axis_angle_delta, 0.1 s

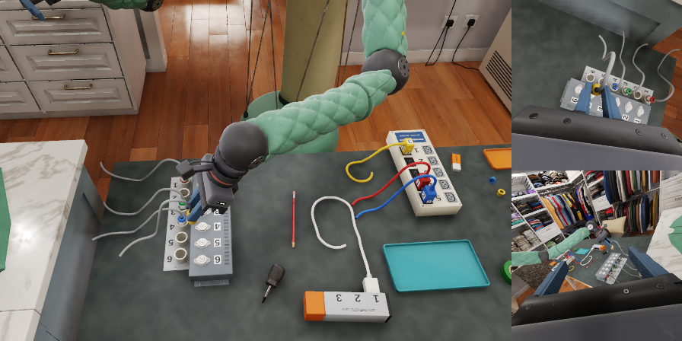R 879 -108 421, 16 98 -11, 98 -17 -13, 110. L 1007 383 175, 41 -34 -84, -64 -77 0, 19. Camera 1288 761 855, -51 -39 -77, -61 79 1

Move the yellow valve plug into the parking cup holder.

right position: -0.1 0.0 0.1; rotation: 0.39 -0.88 -0.26 0.1
left position: -2.8 -4.4 0.3; rotation: -0.78 0.17 -0.60 0.3; gripper: 0.0
